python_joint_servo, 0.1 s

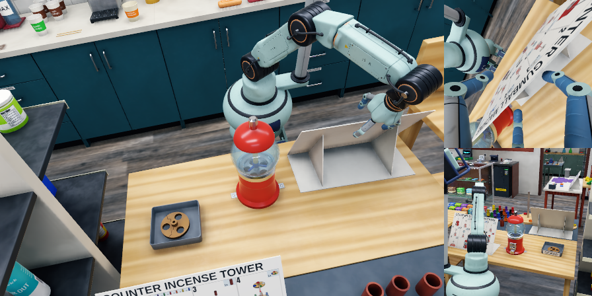R joints -26 31 62 6 104 22, 409 237 258, -50 -4 -86, 86 6 -50, 93, tips 0 -55 147, 47 27 147, -48 27 146. Torso joints 143. Base. Camera 1082 -255 939, -71 3 -70, 16 98 -12
arm.servo_j([-0.445, 0.548, 1.083, 0.104, 1.822, 0.387])
arm.gripper.move(0.093)
arm.move_thumb(0.000, -0.055, 0.147)
arm.move_index(0.047, 0.027, 0.147)
arm.move_middle(-0.048, 0.027, 0.146)
torso.move(0.143)
base.move(0.000, 0.000, 0.000)

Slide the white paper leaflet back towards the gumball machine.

arm.servo_j([-0.441, 0.581, 0.964, 0.105, 1.910, 0.392])
arm.gripper.move(0.094)
arm.move_middle(-0.049, 0.028, 0.146)
